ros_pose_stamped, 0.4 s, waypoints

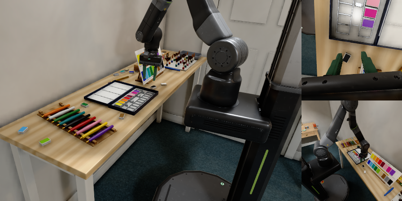R 418 -207 74, 1 0 -100, 99 11 1, 44. Base. Camera 98 857 497, 24 -86 -45, -95 -31 7
pose: {position: {x: 0.4175, y: -0.2069, z: 0.0743}, orientation: {x: 0.666, y: 0.746, z: 0.004, w: 0.000}}
gripper: {position: 0.0436}
base: {forward: 0.0000, left: 0.0000, turn_left: 0.000}

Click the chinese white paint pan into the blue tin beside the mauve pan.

pose: {position: {x: 0.3642, y: -0.3018, z: 0.0574}, orientation: {x: 0.556, y: 0.831, z: -0.002, w: 0.000}}
